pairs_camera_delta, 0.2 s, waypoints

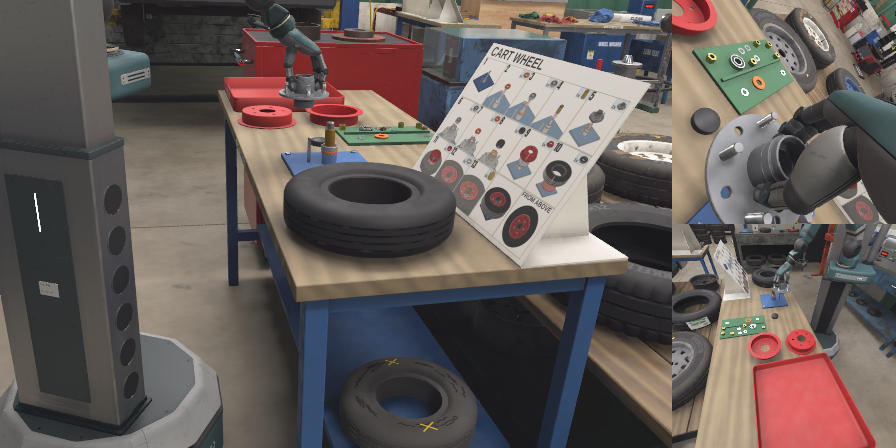R -79 -341 1533, -1 95 32, 89 -13 43, 42, tips 16 19 125, 24 76 126, 7 76 125. Base. Camera 1261, 5 -92 -39

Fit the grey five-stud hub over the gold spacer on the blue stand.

position x=+32 y=+9 z=-46 rotation rx=-0.3 ry=+5.5 rz=+2.4 grip=-15 thumb thumb_x=+3 thumb_y=+34 thumb_z=-10 index index_x=-2 index_y=-18 index_z=-4 middle middle_x=+0 middle_y=-16 middle_z=-4 | base forward=+0 left=+0 turn_left=+0.0
